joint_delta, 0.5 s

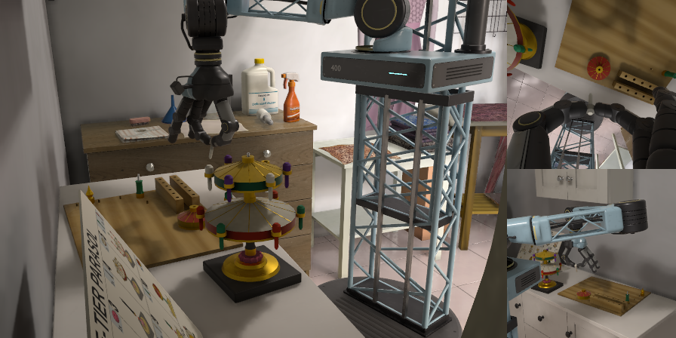R joints 60 83 85 121 -87 82 144, 608 -32 1000, 1 0 -100, 12 -99 0, 10, tips 0 -19 158, 30 110 168, 0 14 160, -30 110 168. Torso joints 640. Base. Camera 1204 899 1283, -58 -76 -30, -79 61 -2

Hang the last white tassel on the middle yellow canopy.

R371477538476541520503490t500502499i500500500m500497498r500500500 T499
